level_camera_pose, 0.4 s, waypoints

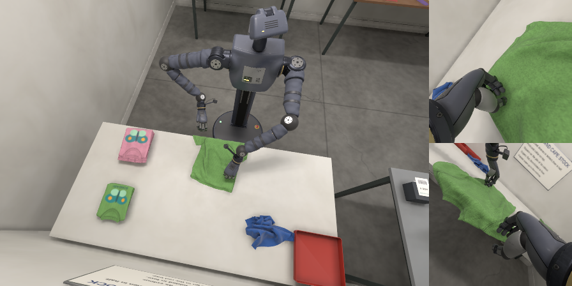R -65 1277 710, 3 94 -34, 7 -34 -94, 29, tips 15 25 124, 21 69 125, 4 69 125, -12 69 121, -27 71 109. L 98 1283 370, 0 100 0, 57 0 82, 9, tips 15 -36 124, 21 -60 125, 4 -60 125, -12 -56 122, -28 -58 109. Base. Camera 1298, 0 91 42, 100 -1 0
R484819427503594466507466406029t500500500i500500500m500500500r500500500l500500500 L524821342500600500557500582009t500500500i500500500m500500500r500500500l500500500 B500500500

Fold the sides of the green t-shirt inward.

R482813427503596471508471405023t500507499i500496499m500499500r500498500l500498500 L525821342500600500557500582011i500499500m500499500
